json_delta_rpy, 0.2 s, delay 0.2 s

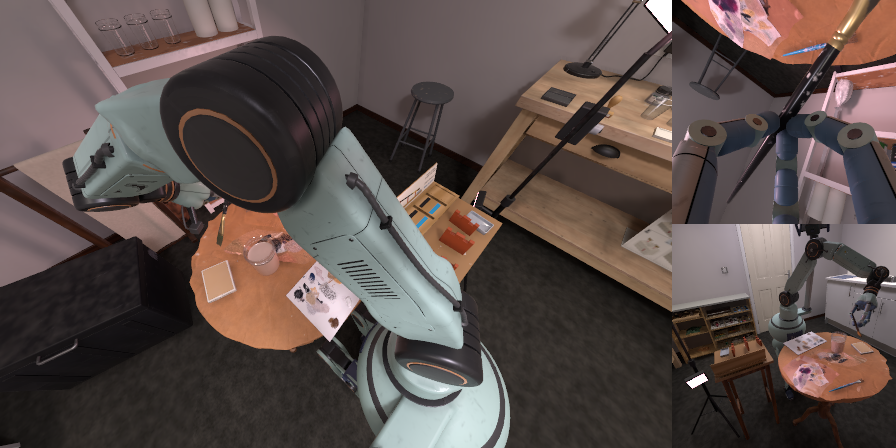R 526 73 239, 27 -66 -71, 92 38 -1, 4, tips 0 -13 146, 8 7 144, -5 6 144. Base. Head -45 55. Camera 31 159 665, 41 -40 -82, -71 -71 0

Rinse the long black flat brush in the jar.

{"arm": {"position": {"x": 28.2, "y": 3.5, "z": -46.7}, "rotation": {"roll": 9.4, "pitch": 3.9, "yaw": 0.4}, "grip": 0.00}}
